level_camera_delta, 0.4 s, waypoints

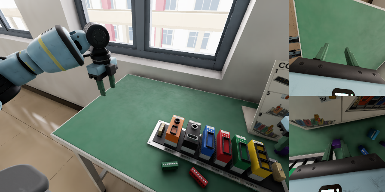R 488 403 232, 0 100 0, 93 0 -38, 25. L -153 290 435, 0 100 1, 43 -1 90, 53. Base. Camera 437, 0 60 80, 100 0 0

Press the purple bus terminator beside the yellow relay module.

R495467497500501500475
